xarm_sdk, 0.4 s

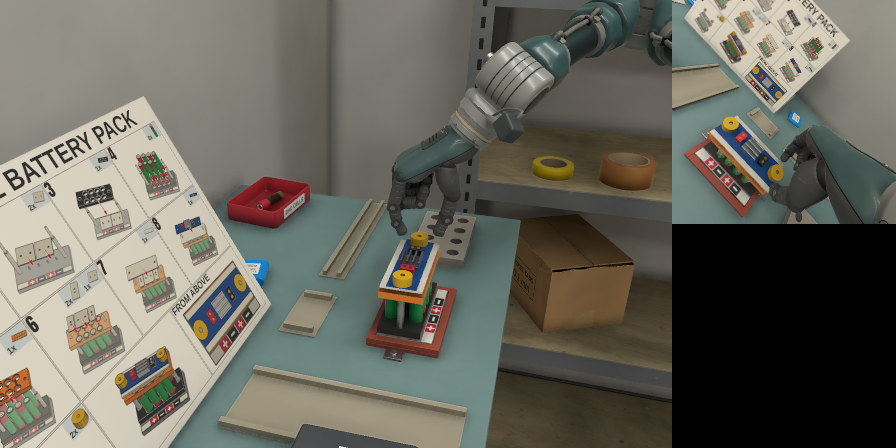R 455 -148 112, 0 -1 -100, 97 26 -1, 20, tips 14 23 124, 15 71 125, 7 44 70, -10 40 63, -21 39 57. Base. Camera 289 666 517, 30 -85 -44, -94 -33 0
arm.set_servo_cartesian([454.6, -148.1, 112.0, -179.7, 0.7, 105.1])
arm.set_gripper_position(178)
arm.move_thumb(14.3, 22.6, 124.5)
arm.move_index(15.1, 71.1, 125.5)
arm.move_middle(6.6, 44.4, 69.9)
arm.move_ring(-10.3, 40.3, 63.0)
arm.move_little(-21.3, 38.8, 56.8)
base.move(0.0, 0.0, 0.0)

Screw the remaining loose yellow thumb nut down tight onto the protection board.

arm.set_servo_cartesian([455.0, -147.6, 111.2, -179.6, 0.2, 143.8])
arm.set_gripper_position(176)
arm.move_thumb(14.5, 22.4, 124.5)
arm.move_index(15.0, 70.5, 125.4)
arm.move_middle(6.6, 44.3, 72.4)
arm.move_ring(-10.3, 40.1, 66.0)
arm.move_little(-21.5, 39.2, 59.6)
base.move(0.0, -0.1, 0.0)
